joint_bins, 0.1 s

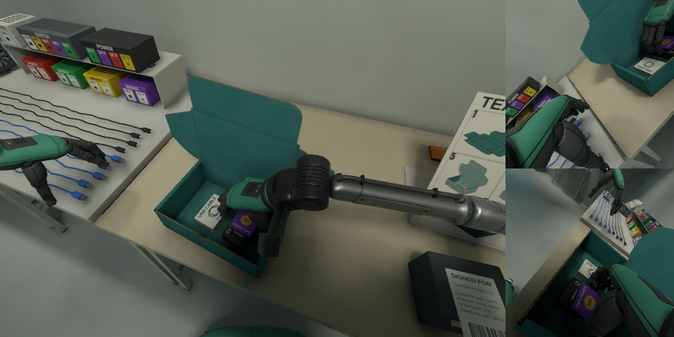R joints 63 43 -80 125 49 -56 20, 369 20 827, 1 2 -100, 46 89 2, 67, tips 15 5 125, 21 87 125, 4 87 125, -13 88 122, -27 87 110. L joints 39 106 -49 119 116 -30 -33, 426 364 903, 7 -4 -100, -82 57 -8, 96, tips 15 12 123, 21 -105 125, 4 -106 125, -13 -107 122, -28 -103 103. Torso joints 232. Base. Head 0 42. Camera 143 0 1278, 64 0 -77, 0 -100 0

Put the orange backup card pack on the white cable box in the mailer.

131 128 130 131 131 125 129 179 128 128 128 128 128 128 128 128 128 128 128 128 128 128 128 134 135 124 128 139 126 122 255 128 128 128 128 128 128 128 128 128 128 128 128 128 128 128 128 128 128 128 128 128
